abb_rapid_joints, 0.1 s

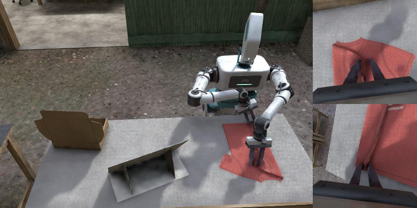R joints 97 27 -90 130 -97 66 104, 318 42 828, 12 42 -90, 7 -91 -41, 23. L joints 106 -11 -121 41 -67 70 49, 638 -37 827, 29 0 -96, 1 -100 0, 39. Torso joints 211. Base. Camera 1473 -596 2045, -75 0 -66, 2 100 -2
T_ROB_R: MoveAbsJ [96.8,26.6,-90.4,129.8,-97.2,65.9,103.8], vmax, fine, tool0;
T_ROB_R: g_MoveTo 22.6;
T_ROB_L: MoveAbsJ [106.0,-11.3,-120.6,41.3,-66.8,69.8,49.2], vmax, fine, tool0;
T_ROB_L: g_MoveTo 39.3;
Set_torso [210.6];
Set_base [0.0,0.0,0.0];

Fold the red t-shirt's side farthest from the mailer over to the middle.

T_ROB_R: MoveAbsJ [98.9,25.6,-90.4,129.4,-94.3,69.7,103.9], vmax, fine, tool0;
T_ROB_R: g_MoveTo 30.4;
T_ROB_L: MoveAbsJ [104.7,-14.6,-120.3,36.3,-66.6,71.1,48.1], vmax, fine, tool0;
T_ROB_L: g_MoveTo 41.8;
Set_base [-0.1,0.0,0.0];
